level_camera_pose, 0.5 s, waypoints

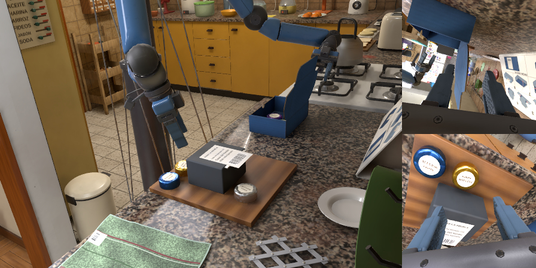R -85 413 866, 32 95 2, -6 -1 100, 72. L 403 414 1302, -45 39 -80, 89 11 -44, 44. Base. Camera 542, -3 43 90, 100 8 0
R479603466532595502494499600072 L601604575455539420589511456044 B500500500

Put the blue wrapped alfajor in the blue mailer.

R464613451531595503491500600072
